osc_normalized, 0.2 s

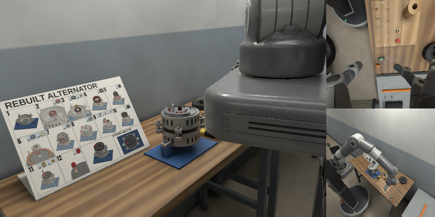R 179 -600 195, 0 0 -100, 93 -37 0, 87, tips 0 -63 176, 30 125 157, 0 48 178, -30 124 157. Base. Camera 21 530 433, 47 -82 -31, -88 -48 -7

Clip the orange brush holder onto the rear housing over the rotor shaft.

[0.000, -0.001, 0.003, 0.000, 0.000, 0.000, 0.10, 0.000, 0.031, -0.001, 0.000, 0.000, 0.000, 0.000, -0.044, 0.000, 0.000, 0.000, 0.000, 0.000, 0.000, 0.000]
